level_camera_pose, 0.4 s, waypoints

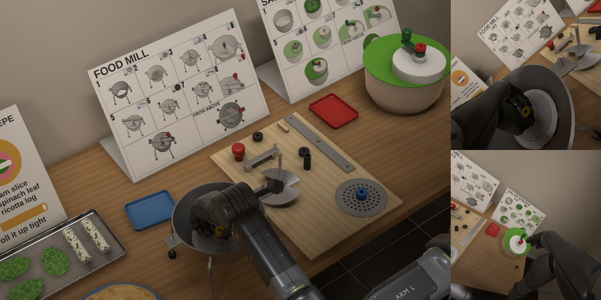R 458 907 1306, 0 100 0, -41 0 91, 96, tips 15 -12 123, 21 106 124, 4 106 125, -13 107 122, -28 104 102. L -85 1237 1028, -1 100 2, 49 2 -87, 14, tips 16 -31 124, 21 -61 126, 4 -60 125, -12 -54 122, -28 -57 109. Base. Camera 1350, -4 70 72, 100 6 0
R615727576500600500459500591096t500500500i500500500m500500500r500500500l500500500 L479809507499600502549502413014t500500500i500500500m500500500r500500500l500500500 B500500500

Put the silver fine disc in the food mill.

L479813507499600502549502413000t501490497i500507498m500503499r500499500
